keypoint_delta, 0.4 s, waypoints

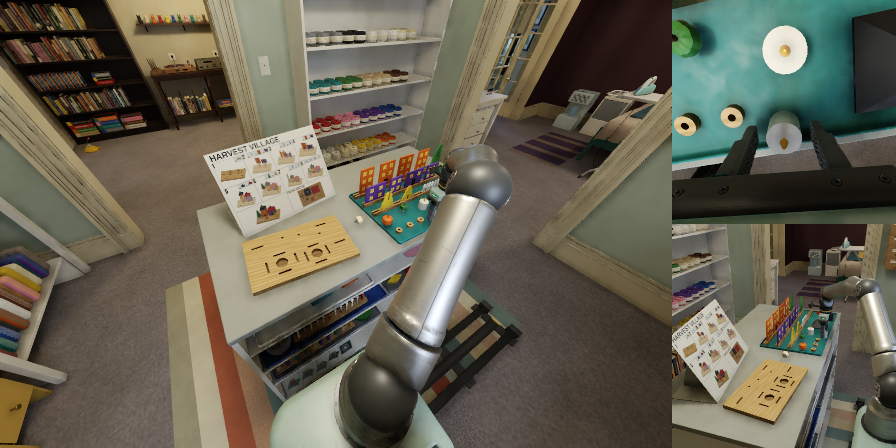R 385 565 645, 0 100 0, 91 0 42, 56. Base. Head -29 44. Camera 600, 0 69 72, 100 0 0

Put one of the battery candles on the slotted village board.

R500501500536499516464499482
